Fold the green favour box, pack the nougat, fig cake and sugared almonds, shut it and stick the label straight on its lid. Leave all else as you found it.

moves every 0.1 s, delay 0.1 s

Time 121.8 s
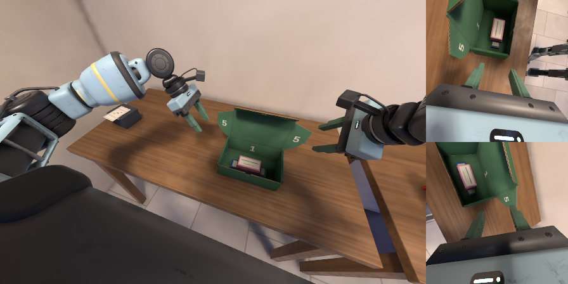C549 R578576317482585550537458583054e634544229 L491581349552584484466504406055e401553315 E520548

R531510514486493520500 L516494539500501498500
R520508530488494517500 L519501539500500498500
R510508538490495514500 L520506534e533498511
R504511539491496512500 L520512525500500499500e529499508
R500514536493496509500 L520517516
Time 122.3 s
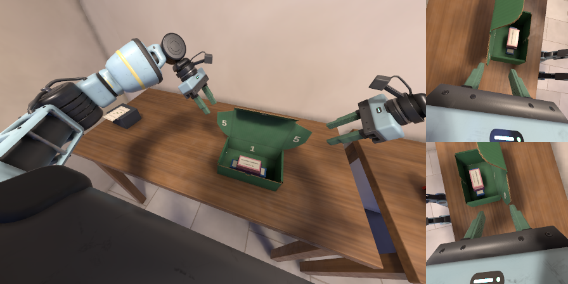C549 R588581331452583527536490593054e628549241 L500582366555582483465504406055e418552321 E520548

R492519525496498505500 L518521505
R486524514e490507513 L515522497
R486522506 L511518495
R489516503 L509513496
R494509502 L505507497
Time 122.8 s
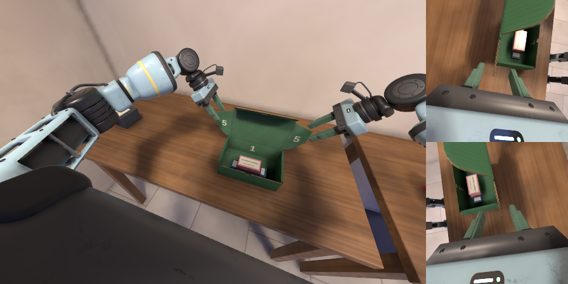C549 R583591339447582523534495594054e622553249 L507591367555582484465504406055e423556322 E520548

hold
hold
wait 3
R501501499
hold
hold
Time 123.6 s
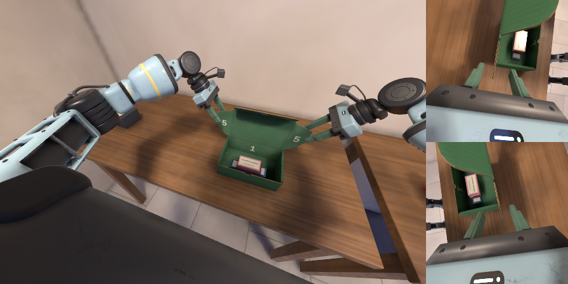C549 R582592339448582524534495594054e622553249 L508592366555582484465505406055e423556322 E520548

R500500500500500500460 L500500500500500499460
R500501500500500500460 L500500500500500499460
R500501500500500500460 L500500500500500500460
R500500500500500500462 L500500500500500500461
hold
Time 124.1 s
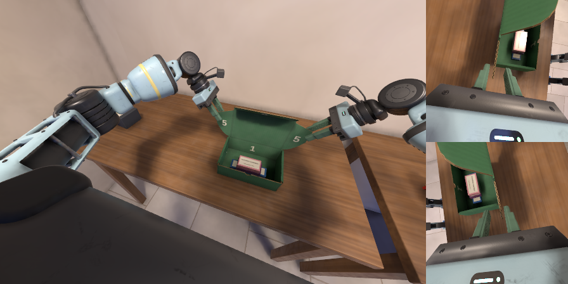C549 R582592339448582524534495594016e622553249 L508592366555582484466505406018e423557322 E520548

hold
hold
R498500498500505500500 L499501496500495500500
R496500495500513501500 L497501491500487500500
R494500492501519501500 L496501487501480499500
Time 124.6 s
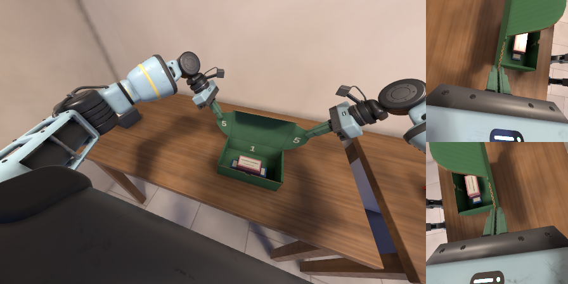C549 R582592338449582527540495592002e624554246 L507592365556582487471505404002e418557320 E520548

R493500490502523501500 L496502484501475499500
R492501490502526501500 L498502484500474499500e472496491
R492501491501527502500 L500503485500473499500e479494493
R491501492501526502500 L502503487500473498500e486496495
R490502492502526502500 L502504488501473498500
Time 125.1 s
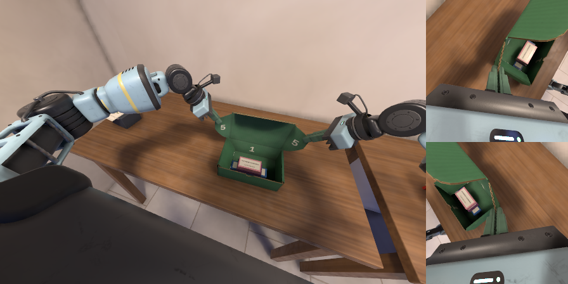C549 R578593333465579550576493564002e631552235 L506592358558579517519507402002e404556316 E520548

R489503492502526502500 L503504487501474497500
R489503493503526502500 L504505487501474497500
R489504494503526502500e496504508 L505505488502473496500
R489505494504525502500e493507512 L507506489503473495500
R488506495505525503500e490512516 L507506489503474495500
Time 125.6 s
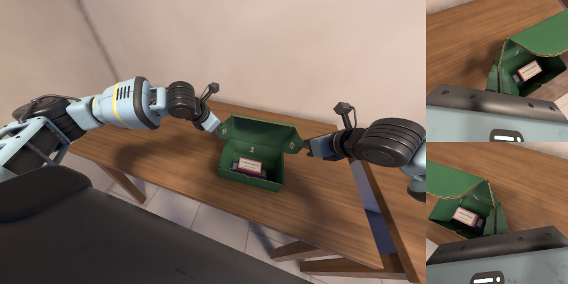C549 R573594329492574567598493520002e630554237 L508593351548574547564508423002e407560317 E520548

R488507496506525503500e486516520 L508507489503475494500
R488508496508525503500e483519522 L508508489504475492500
R489510496509524503500e481521523 L508509490506476491500
R489513495512522502500 L507511489508477490500
R490515494514519501500 L505513489510480489500
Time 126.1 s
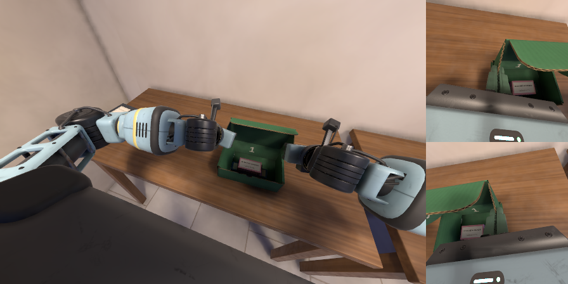C549 R566597326522561576596499474002e621565248 L512596345529562573592502461002e422571319 E520548

R492519493518515500500 L503516489514484488500
R494522491521510498500 L501520489518489488500e514528490
R496525490522506495500e486530498 L499523489521494488500e507526488
R497533489522503492500e487531496 L498530488523498489500e504528486
R498538488518502493500e488531494 L497535488519500492500e503528486
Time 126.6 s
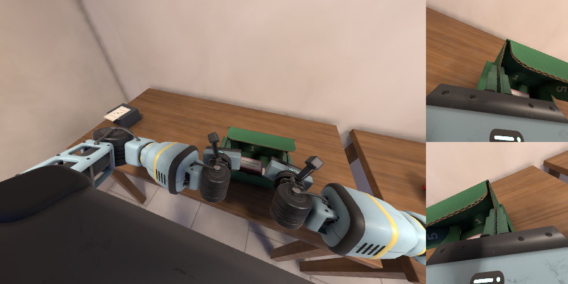C549 R562604322539523589590510458003e613581250 L513603339522524595597490480005e430585314 E520548

R499533491514501495500e489525495 L496532491515500495500e501526486
R500518496509501497500 L496520496510500496500e499518488
R500505499505501498500 L497510498e498509493
hold
R501502500499500500500
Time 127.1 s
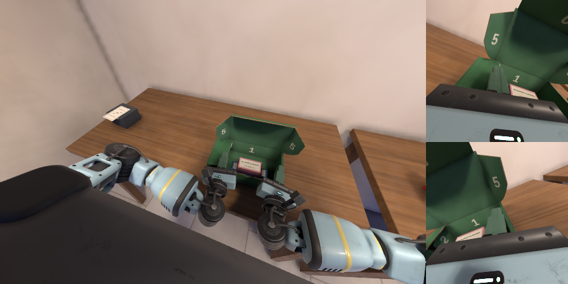C549 R561613318540502592591513460000e609587248 L512613335523502597597487477000e430592309 E520548

hold
hold
hold
hold
L501500500
hold
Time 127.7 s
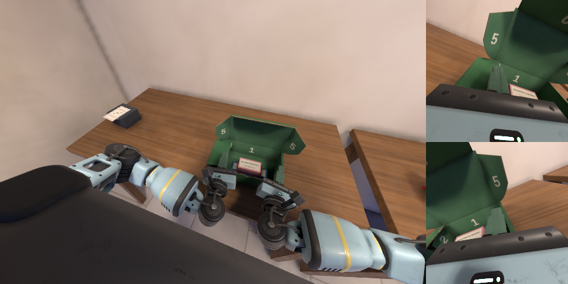C549 R561613319540503592591513460000e609587248 L512613335523503597597487477000e430592309 E520548

hold
hold
R501500501492499502500
R502499502482498504500
R503498504476497506500e515479499
R504499504473496507500e515475501
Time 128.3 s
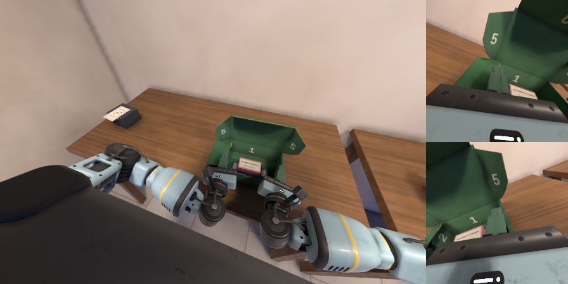C549 R561613319538520590591509460000e613582247 L512613335523503597597487477000e430592309 E520548

R503500502472496507500e514475501
R503503500471496507500
R503503500471496508500
R502504500471496508500e505478506
R502503499471496507500e502478509
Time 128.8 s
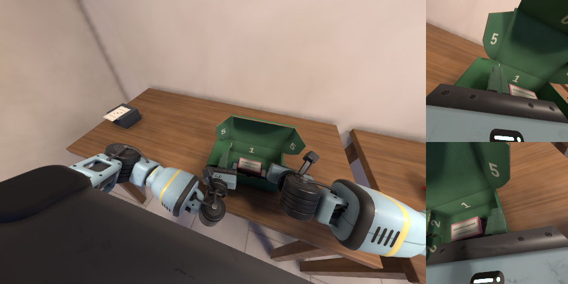C549 R564614320527568569593500464000e618570249 L512613335523503597597487477000e430592309 E520548

R502503498472496507500
R502502498477497506500
R501501498482498505500
R500500498490499503500
R500500499
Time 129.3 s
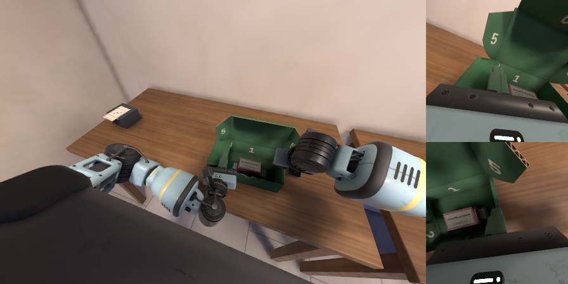C549 R565614320516592535595495470000e617564252 L512613335523503597597487478000e430592309 E520548

hold
hold
hold
R500505500
R500509500
R500509500
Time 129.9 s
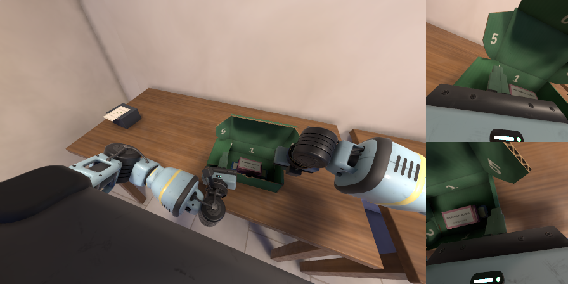C549 R565616319516593534595495470000e617565252 L512613335523503597597487477000e430592309 E520548

R500508500
hold
R500504500
L500501501
hold
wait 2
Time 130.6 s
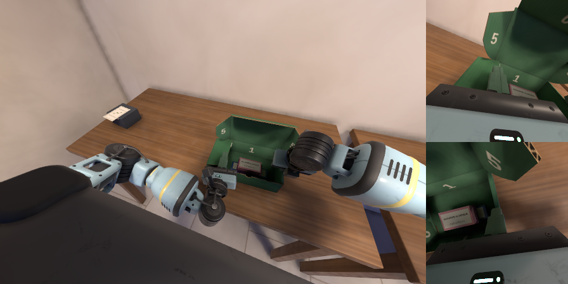C549 R565618320516592535595495470000e617566252 L512613335523503597597487477000e430592309 E520548

R500509500
R500513500
R501514500
hold
hold
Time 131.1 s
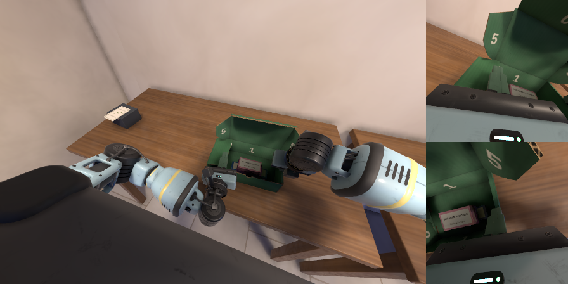C549 R565618320516592536595495470000e617567253 L512613335523503597597487477000e430592310 E520548

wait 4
L501500502
hold
L501500502
hold
hold
L499500502492503501500
L498500504484505503500
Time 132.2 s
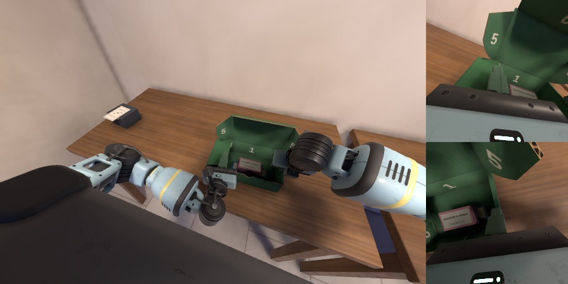C549 R565618320516592536595495470000e617566253 L512613336524504597596487477000e428592310 E520548

L496499505478507504500e478481508
Re500501500 L495500505475508504500e476476509
L494502506474507505500e475474508
L493503507473507506500e478474506
L492504508472506507500e479473506
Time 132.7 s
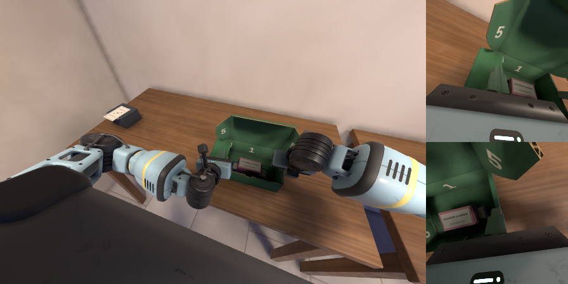C549 R565618320516592536595495470000e617565253 L509613338533546582594482472000e416579314 E520548

L491506508473505507500e483475505
L493504507478504506500e488479504
L495503504484503504500
L498502502491502502500
hold
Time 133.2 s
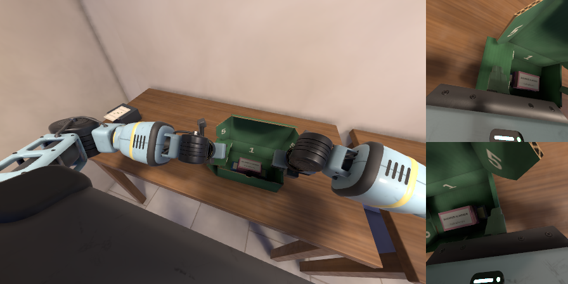C549 R565618320516592536595495470000e617566253 L505614341533576555594479472000e410570316 E520548

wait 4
L500502501
hold
hold
hold
L497502503499500497540
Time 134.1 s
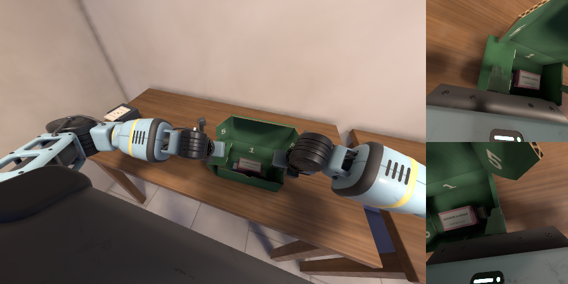C549 R565618320516592536595495470000e617566253 L505614341533577554594479472000e410571315 E520548

L493503504498500494540
L492505504496500490540
L495506503495500486540
L498507501495500485535
L500507501496500485500
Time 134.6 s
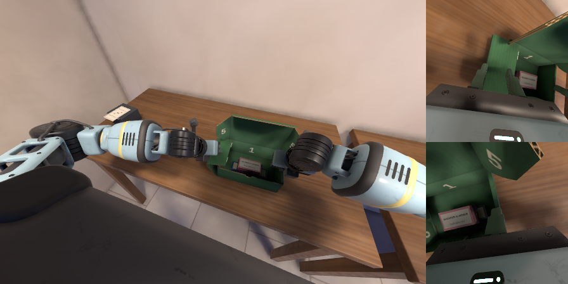C549 R565618320516592536595495470000e617566253 L502616342546573550589462474055e399573309 E520548

L501507501496500488500
L500505501497500492500
hold
hold
L501501502
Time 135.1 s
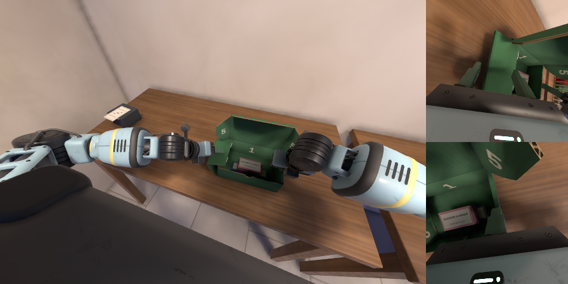C549 R565618320516592536595495470000e617566253 L501619342557567547582447476068e394575306 E520548

hold
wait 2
L509503500501500503488e511500507
L516505499503500508500
L519504499504500514500
L518504499505500519500
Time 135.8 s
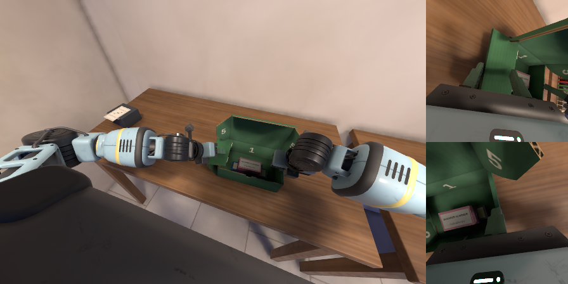C549 R565618320516592536595495470000e617566253 L506620341552570549586455474057e403575311 E520548

L516507501505501521500
L513512503504501522500
L505519508504500521500e538497511
L498524514504499518500e528498507
L491529517502498513500
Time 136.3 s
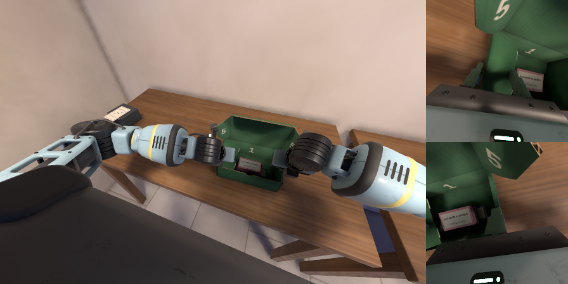C549 R565618321516592536595496470000e617566254 L513622342526579555595490470058e423573319 E520548

L487534514500498510500
L487535512
L487535512498496509506
hold
L487534512499496511500
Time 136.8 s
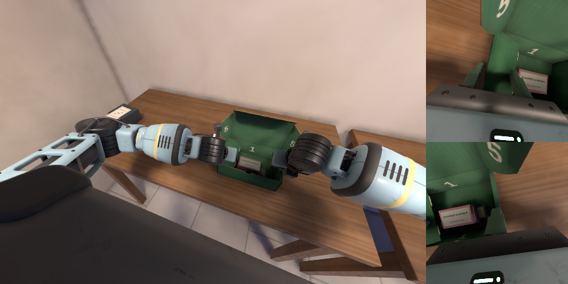C549 R565618321516591537595496470000e617566254 L514622344527578556594491468060e423574319 E520548

L487534512
hold
hold
L479550517498494517505
L473563521497492521500
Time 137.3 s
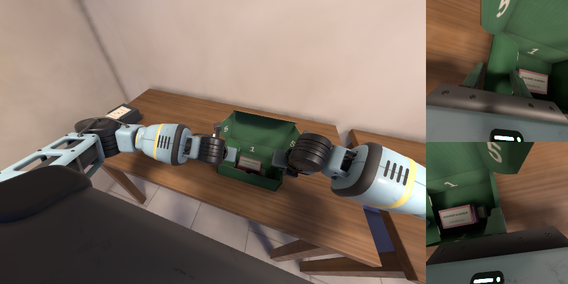C549 R565618321516591537595496470000e617566254 L514622344527578557594491468058e423574319 E520548

R501503505499500500500 L501503504500500501510
L501503504499500500500
R501503504
L499502501501499503495
hold
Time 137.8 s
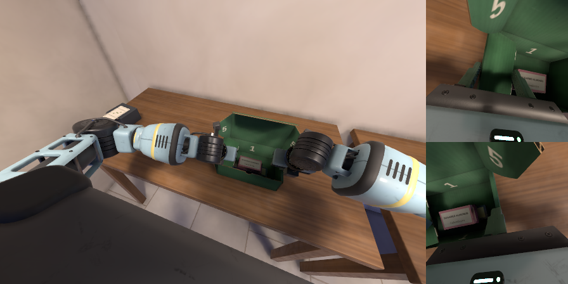C549 R565618321516592537595496470000e617565252 L514622343528578556594489467069e422574317 E520548

hold
L499503500500500501495
hold
L499503500500500501495
R500505499 L500501501498499498483
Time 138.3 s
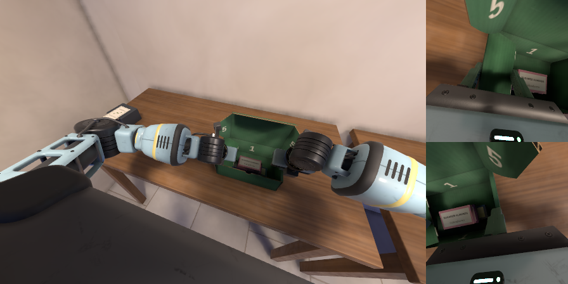C549 R565618321516592537595496470000e617565253 L514622343528578556594490467062e422574317 E520548

R500509499 L501497503495498491500
R500512499 L502495503493498486500
L503495500493500483500e477501493
L503496499494501484500
R500512499 L503497498495501485500
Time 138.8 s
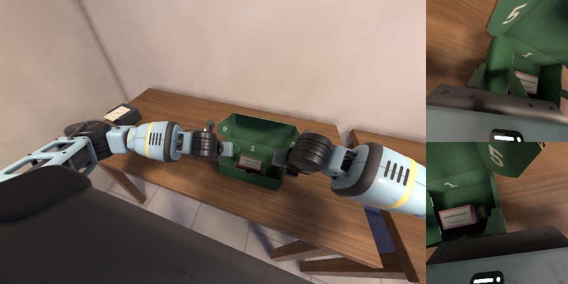C549 R565618321516591538595496470000e617566253 L513620344542576550591468472047e413575315 E520548

L504498497497500489500
L504499497498500494500
hold
hold
L504503500500502505500
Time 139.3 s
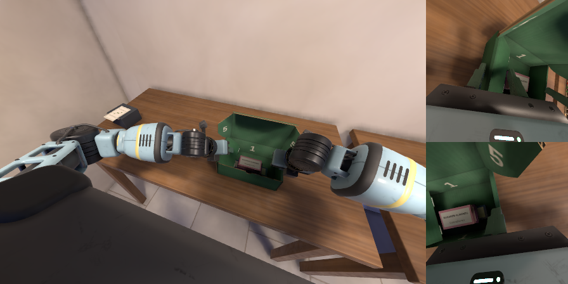C549 R565618321516591538595496470000e617566253 L513620344550572548587457474048e409576313 E520548

L503506502502502512500
L503508502504502516500
L504508502505501516500
L504509503505500516500e528495509
L503510503505500516500
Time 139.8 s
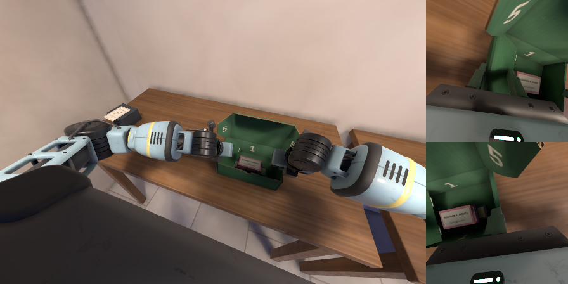C549 R565618322516591538595496470000e617566253 L514623345532579552594482470046e421574318 E520548

L502510503505500514500
L501510503503500510500
L500507503501500505500
L500504502500500502500
hold
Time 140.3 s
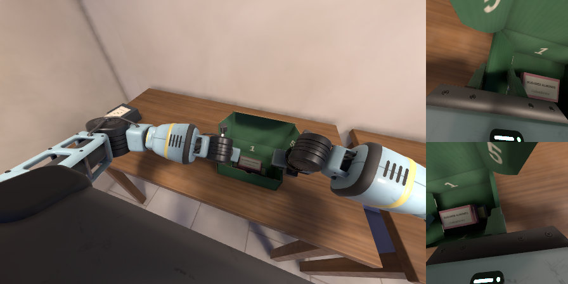C549 R565618322516591538595496470000e617566253 L514626346517581556595501470046e429574319 E520548

hold
L498507503
L496511504
L494512505
L493510505
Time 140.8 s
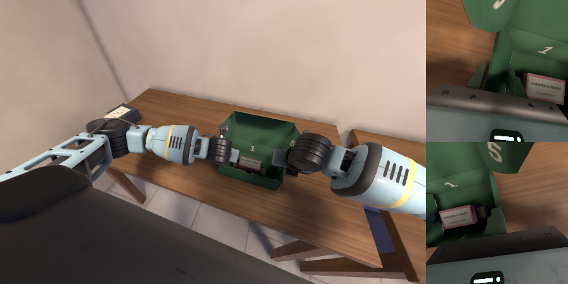C549 R565618322516591538595496470000e617566253 L513629347517581556595501470046e428575318 E520548

L493507505
L494505504
hold
hold
hold
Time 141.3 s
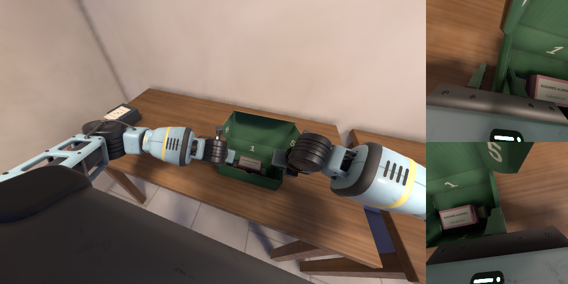C549 R565618322516591538595496470000e617566253 L510631348517581556595501470046e425576318 E520548

L500501502500500500495
hold
L500501502500500500495
L500501501
L500501501500500501495
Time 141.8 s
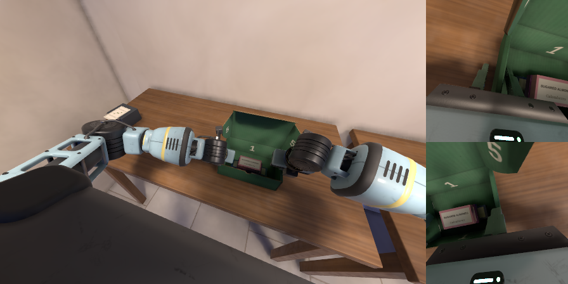C549 R565618322516591538595496470000e617566253 L510631348517581556595501469037e425576318 E520548

hold
L500501501500500500495
hold
L500501501500500500495
hold
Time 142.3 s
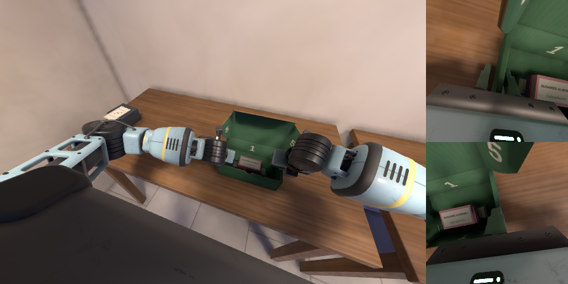C549 R565618322516591538595496470000e617566253 L510631348517581556595501469024e425576318 E520548

L500501501500500500495
hold
L499501502500499501495
hold
L499500502501500501495
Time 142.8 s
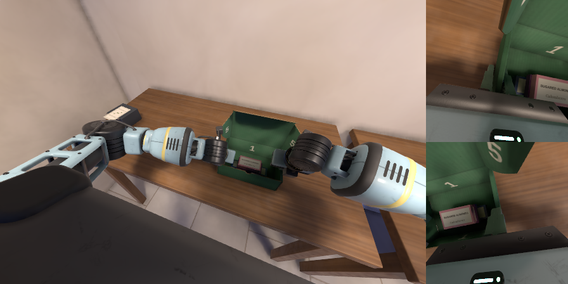C549 R564618322516591538595496470000e617566253 L511631348517581556595501470016e425576318 E520548

hold
L498500502500499500496
L498500502500499500500
L497500503501499501497
hold
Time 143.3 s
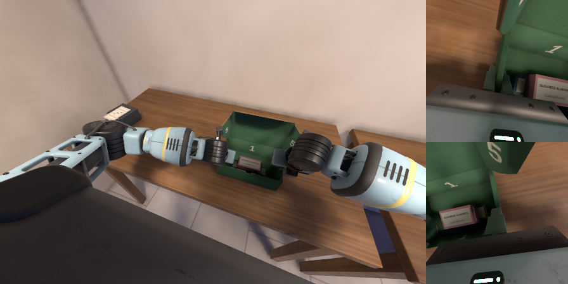C549 R564618322516591538595496470000e617566253 L511631347517581556595501469009e425576318 E520548

hold
hold
hold
hold
hold
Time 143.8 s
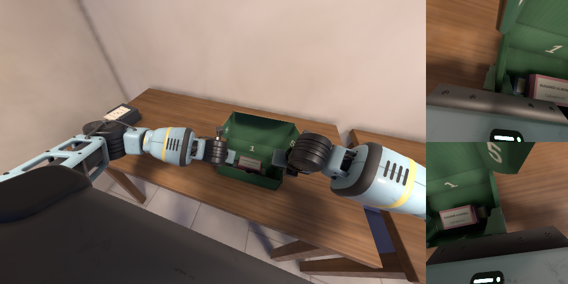C549 R564618322516591538595496470000e617566253 L511631347517581556595501469009e425576318 E520548

hold
L498504503
L498508503
L497512503e500502500
L497516503
L497520503
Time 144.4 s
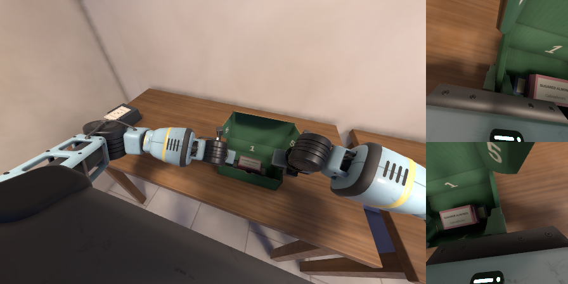C549 R565618322516591538595496470000e617566253 L511632348518581557595501469009e426576318 E520548

L497521503
L497521503500499501504
hold
hold
hold
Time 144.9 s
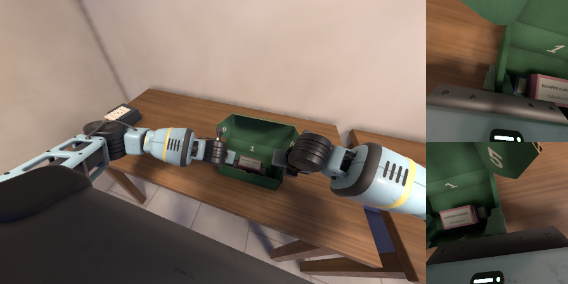C549 R565618322516591539595496470000e617566253 L511633348518581555595501469010e426576318 E520548

hold
L497518503501499501513
hold
L498517504
hold
